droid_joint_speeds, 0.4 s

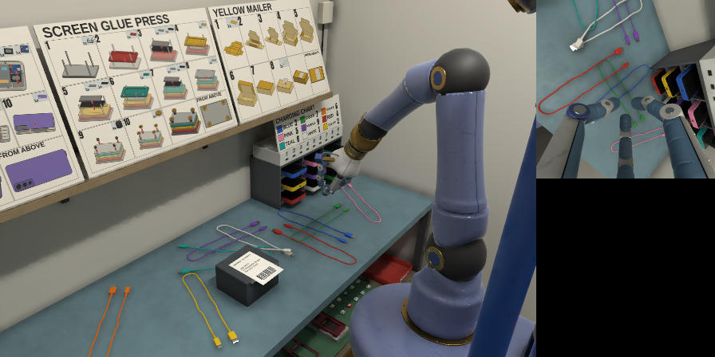R joints 25 7 -7 124 36 28 -1, 480 -178 168, 50 0 -87, 44 -86 25, 20, tips 0 -18 147, 16 9 147, -16 9 147. Torso joints 460. Base. Camera -133 777 759, 59 -67 -45, -75 -66 0

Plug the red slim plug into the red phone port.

[0.00, 0.00, 0.00, 0.00, 0.00, 0.00, -0.01, 0.86, 0.000, 0.000, 0.000, 0.000, 0.000, 0.000, 0.000, 0.000, 0.000, 0.000, -0.002, 0.203, 0.003]
